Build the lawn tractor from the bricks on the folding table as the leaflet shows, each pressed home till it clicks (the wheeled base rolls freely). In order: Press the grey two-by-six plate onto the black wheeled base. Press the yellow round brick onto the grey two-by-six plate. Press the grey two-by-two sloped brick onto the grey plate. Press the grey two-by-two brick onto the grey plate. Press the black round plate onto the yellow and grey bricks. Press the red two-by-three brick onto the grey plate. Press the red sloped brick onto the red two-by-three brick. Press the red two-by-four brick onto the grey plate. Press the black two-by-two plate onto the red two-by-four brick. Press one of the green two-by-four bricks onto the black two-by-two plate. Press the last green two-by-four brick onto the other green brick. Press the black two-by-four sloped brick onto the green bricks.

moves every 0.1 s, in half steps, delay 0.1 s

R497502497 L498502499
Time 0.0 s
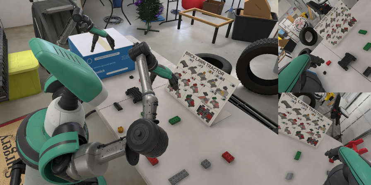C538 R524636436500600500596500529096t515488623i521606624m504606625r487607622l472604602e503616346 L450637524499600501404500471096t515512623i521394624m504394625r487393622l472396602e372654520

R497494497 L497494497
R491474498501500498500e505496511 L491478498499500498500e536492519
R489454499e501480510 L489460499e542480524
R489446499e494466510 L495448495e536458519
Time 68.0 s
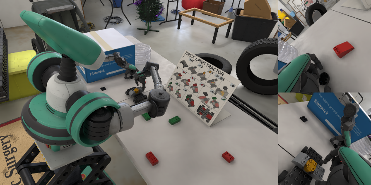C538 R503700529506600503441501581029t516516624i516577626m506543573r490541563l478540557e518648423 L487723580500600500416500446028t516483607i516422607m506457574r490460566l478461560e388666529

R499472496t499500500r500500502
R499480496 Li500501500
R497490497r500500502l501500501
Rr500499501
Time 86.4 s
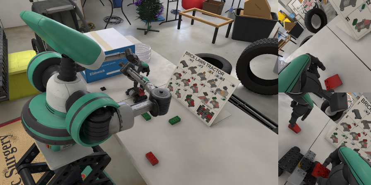C538 R504701514499600498585502553015t515524624i515564625m506545563r490542556l478542551e519647422 L508709567500600500416500446035t515488625i515419625m506457575r491460566l478461560e404665528

hold
hold
hold
hold
R499500498
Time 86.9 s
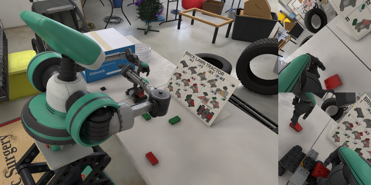C538 R504703514499600499584502554015t515524624i515564625m506545563r490542556l478542551e519648422 L508709567500600500416500446035t515488625i515419625m506457575r491460566l478461560e404665528

hold
R499500498
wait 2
R494502502
R491506506501498502500
R491508506
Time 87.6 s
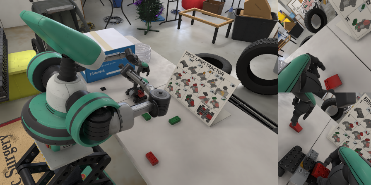C538 R503703515498600499584502554015t515524624i515564625m506545563r490542556l478542551e519648423 L508709567500600500416500446035t515488625i515419625m506457575r491460566l478461560e404665528

R495508503
R498508501
R498510499
R496508499
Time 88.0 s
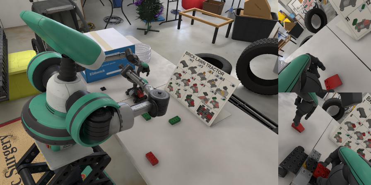C538 R503705516498600499584503554015t515524624i515564625m506545563r490542556l478542551e518649423 L508709567500600500416500446035t515488625i515419625m506457575r491460566l478461560e404665528

R496506499
R497506497
R497506497
R498506499
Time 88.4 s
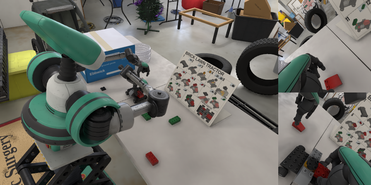C538 R503706516498600499584503554015t515524624i515564625m506545563r490542556l478542551e518650423 L508709567500600500416500446035t515488625i515419625m506457575r491460566l478461560e404665528

R498506499
hold
hold
R499508496
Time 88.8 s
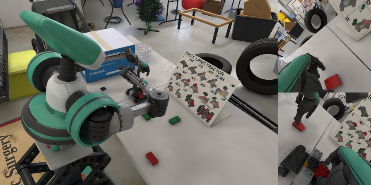C538 R503706516498600499584502554015t515524624i515564625m506545563r490542556l478542551e518650423 L508709567500600500416500446035t515488625i515419625m506457575r491460566l478461560e404665528

R497512497
R497514497
R498518499500500500500
R499522496
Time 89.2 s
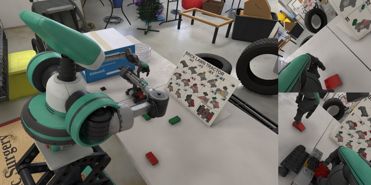C538 R502707516498600500584502554015t515525624i515564625m506545563r490542556l478542551e518650423 L508709566500600500416500446035t515488625i515419625m506457575r491460566l478461560e404665528

R499524496
R499524496
R499528496i505472489r500501500
Rt503531489i506470487
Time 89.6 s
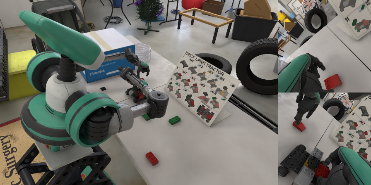C538 R502708516498600500584501554015t515525624i515564625m506545563r490542556l478542551e517651423 L508709566500600500416500446035t515488625i515419625m506457575r491460566l478461560e404665528

hold
hold
hold
L498502501
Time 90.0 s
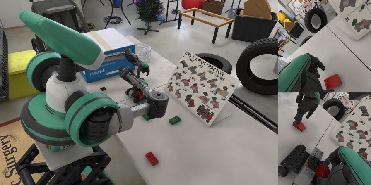C538 R502708516498600500584501554015t516524624i515564625m506545563r490543556l478542551e517651423 L508709566500600500416500446035t515488625i515419625m506457575r491460566l478461560e404665528

R498522494t501516496i503484495 L498506501t500495500i500505500
R498514494t500499500i500499500 L496516501
R499508496i500501500 L494524502i500505500
R497500497t500498500i500501500e498496507 L494528502500498500500t500496500i500505500
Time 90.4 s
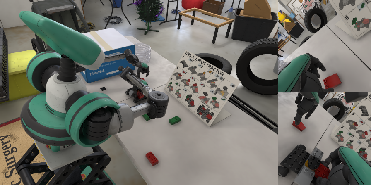C538 R503708516498600500584502554018t515522624i515565625m506545563r490543556l478542551e518651423 L508712567500600500416500446028t515484625i515423626m506457575r491460566l478461560e403666528

R497496497t500499500i500502500 L494528502t500496500i500505500
Rt500498500i500502500 L496524499t500496500i500505500
R497494497t500493500i500510500m500499504r500499502l500499503 L495516497t500496500i500505500
R497494497i500510500m500498507r500498506 L495510497t500495500i500506500
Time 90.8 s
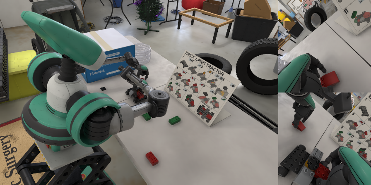C538 R503707516498600499584502554022t515520624i515569625m506544563r490543556l478541551e518650423 L507717567500600500416500446021t515479625i515429626m506457575r491460566l478461560e403668528

R498490499t500496500m500499509r500499505l501498506 L497506497t500495500i500506500
R499482498r500499503l501499503 Lt500495500i500506500
R498472499t500501500m500501505r500500502l500500502 Lt500499499i500502499
R498468499r500500502l500500502 Lt501488497i502513496m500500498r500500499l501500498
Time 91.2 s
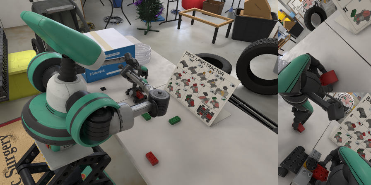C538 R502703516498600499584502554030t515516624i515577625m506543572r490541562l479540556e519648423 L507717567500600500416500445016t515476625i515433626m506457575r491460566l478461560e403668527

R498470499r500500502 Lt502476493i504523492m500500497r500500497
R499476498r500500502 Lt503468489i505529488l501500497
R498486499r500500502l500500502 Lm500500497r500500497
Li505529488m500500497r500500497l501500497
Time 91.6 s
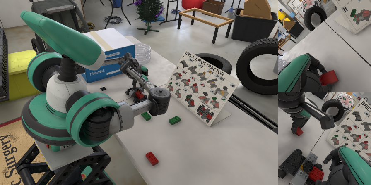C538 R503697516498600499584502554029t515516624i515577625m506544574r490541564l478539558e519646423 L507717567500600500416500445014t515475624i515435625m506456572r491460563l479461557e403668527

R498500499 Lm500500497
Rr500499501l501500501 Lm500500497r499500497l500500498
Lm500500497r499500497l500500498
Rt504502501i500504500m500500501
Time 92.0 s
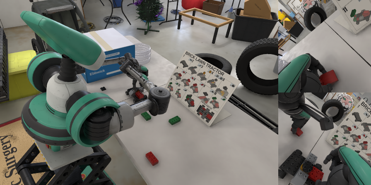C538 R502697516498600499584502554029t515516624i515577625m506544574r490540566l479539560e519646423 L507717567500600500416500445014t515475624i515434625m506456568r490460560l479461554e403668527

Rt528515499i501520499m499499515r500499507l500500501 Lm500500497r500499497l500499498
Rt549538487i505542491m498528546r499507532l499500516
Rt549558469i509552481m498581545r494547553l493521540 Lm500500497l500499498
Rt523567456i509545475m499603516r494592534l483562538
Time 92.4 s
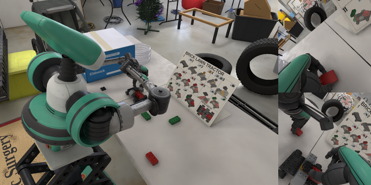C538 R503697516498600499584502554029t563548614i519616618m504568620r489547599l478540577e519646423 L507717567500600500416500445014t515475624i515434625m507456565r490459557l478459552e403668527

Rt495555460i507525481m500580487r494593504l481578513 Lm500499498r500499499l500499499
Ri504511489
Rt494511491i501500500m500508494r499516491l496525487
Rt497495504i494478518m500480513r500495503l500505496 Lr499498499
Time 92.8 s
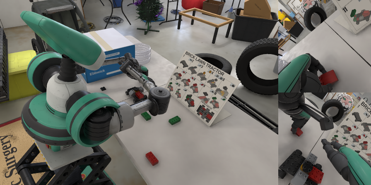C538 R503697516498600499584502554028t560601575i526641599m504648607r483638604l460616592e519646423 L507717567500600500416500445014t515475624i515434625m507455563r490459556l478459551e403668527

Rt493478513i491444529m499432515r502458516l503479511
Rt480464513i492419523m501403483r505416497l510443508
Rt468455502i497430508m502421455r506414461l516426480
Rt471463493i500460498m503462453r505445451l514444462
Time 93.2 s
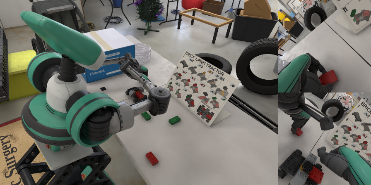C538 R502697516498600499584502554000t542569588i516566629m505552600r488556605l468561599e519646423 L507717567500600500416500445014t515475624i515434625m507455563r490457556l478458551e403668527

Rt480476492i500487498l510477464
Rt492490497i500497499m501499492
Rt495497497i500499500r501500494l501499494
R502500493t497498498r500500495l500500496 L496492499
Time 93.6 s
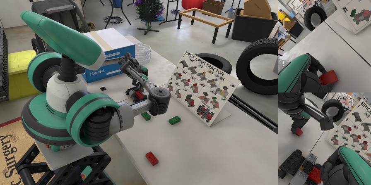C538 R503697516498600499584502554000t524546582i517550625m507544575r490540570l478538563e519646423 L507717567500600500416500445014t515475624i515434625m507455563r490457556l478458551e403668527

R509498487500496500500 L496478499
R519496478500492500500t499499499l500501498 L498456499e521480503
R531494467500488500500t499500499 L497438497e522472506
R542494456500484500500 L496424486500502500500
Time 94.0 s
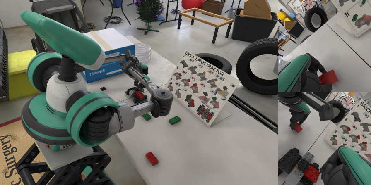C538 R507696512498600499581502559000t522544581i517547624m507544574r490540566l478539560e523645417 L507709567500600500416500445014t515475624i515434625m507455563r490457556l478458551e403664529

R554496444500480500500e538494432 L495420464
R566496435500476500500 L491434434
R574494429500472500500 L488464400
R579494423500470500500 L487490379500502500500
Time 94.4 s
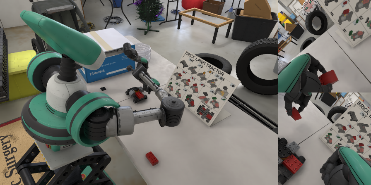C538 R521695499499600499569501572000t521544580i517547624m507544574r490540566l478539560e532644398 L506695554500600500416501446014t515474624i515434625m507455563r490457556l478458551e399662531

R580494421500468500500e520494395 L487498373
R580494421500468500500e509490402 L488502375499502502500
R580492421500470500500e501494411 L488504383
R577494424500472500500e496494422 L489510397498502501500
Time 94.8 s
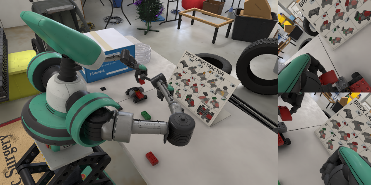C538 R540693482500600499550501587000t521544580i517547624m507544574r490540566l478539560e535641373 L504695528500600501415501447014t515474624i515434625m507455563r490457556l478458551e399665529

R568496430500474500500 L491520418
R559498443500476500500 L493526444
R549504452500480500500 L496530470
R536510464500486500500 L497526488
